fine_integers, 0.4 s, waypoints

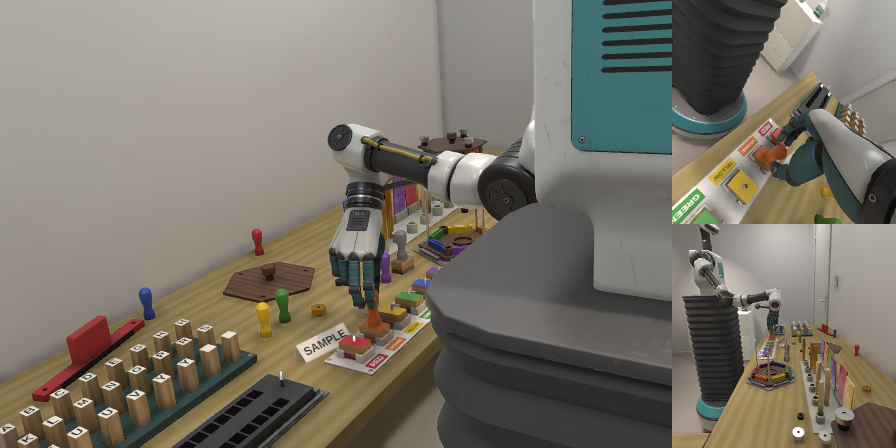R 462 -288 86, 0 0 -100, -27 96 0, 32, tips 15 23 124, 23 71 126, 6 70 125, -10 40 66, -22 39 59. Base. Camera -100 547 546, 56 -76 -32, -82 -56 -10
46227,-28751,8560,-4345,31097,16,3239,1512,2312,12445,2343,7055,12562,646,7046,12503,-987,4026,6601,-2166,3892,5948,0,0,0

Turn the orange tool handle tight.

46200,-28746,8569,-4141,31129,32,2091,1519,2925,12446,2344,6343,12564,646,6546,12503,-990,4035,6582,-2118,3924,5955,3,3,-1
